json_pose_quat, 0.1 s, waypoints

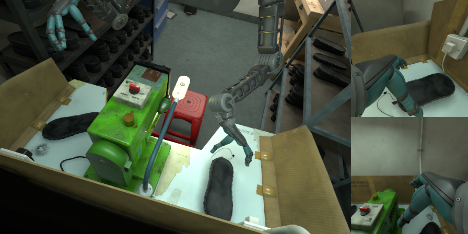R 487 -309 438, 35 53 -77, 93 -26 24, 96, tips 15 -12 123, 21 106 124, 4 106 125, -13 107 122. L 575 286 137, 56 -4 -83, -9 -100 -1, 96, tips 15 24 117, 21 -117 117, 4 -118 119, -13 -119 114. Camera 942 70 796, -60 -5 -80, -24 96 12
{"right": {"position": [0.487, -0.309, 0.438], "rotation": [0.099, -0.726, -0.598, -0.323], "gripper": 0.096, "thumb": [0.015, -0.012, 0.123], "index": [0.021, 0.106, 0.124], "middle": [0.004, 0.106, 0.125], "ring": [-0.013, 0.107, 0.122]}, "left": {"position": [0.575, 0.286, 0.137], "rotation": [0.008, 0.955, -0.045, 0.294], "gripper": 0.096, "thumb": [0.015, 0.024, 0.117], "index": [0.021, -0.117, 0.117], "middle": [0.004, -0.118, 0.119], "ring": [-0.013, -0.119, 0.114]}}

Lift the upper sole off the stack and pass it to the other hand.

{"left": {"position": [0.579, 0.287, 0.130], "rotation": [0.001, 0.954, -0.021, 0.299], "thumb": [0.015, 0.024, 0.116]}}
